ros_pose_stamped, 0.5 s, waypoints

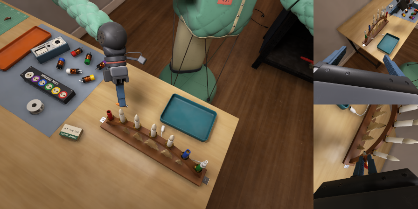R 592 -554 135, 70 1 -71, 70 19 69, 12. L 803 -61 335, 8 -78 -63, -95 13 -28, 110. Camera 916 -524 680, -48 14 -87, 17 98 7
right_pose: {position: {x: 0.5916, y: -0.5539, z: 0.1348}, orientation: {x: 0.588, y: 0.714, z: 0.246, w: 0.289}}
right_gripper: {position: 0.0119}
left_pose: {position: {x: 0.8033, y: -0.0613, z: 0.3351}, orientation: {x: 0.548, y: -0.716, z: 0.369, w: 0.227}}
left_gripper: {position: 0.1100}

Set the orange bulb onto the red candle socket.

right_pose: {position: {x: 0.5983, y: -0.5827, z: 0.1727}, orientation: {x: 0.307, y: 0.824, z: 0.128, w: 0.459}}
right_gripper: {position: 0.0100}
left_pose: {position: {x: 0.8037, y: -0.0617, z: 0.3349}, orientation: {x: 0.548, y: -0.716, z: 0.369, w: 0.226}}
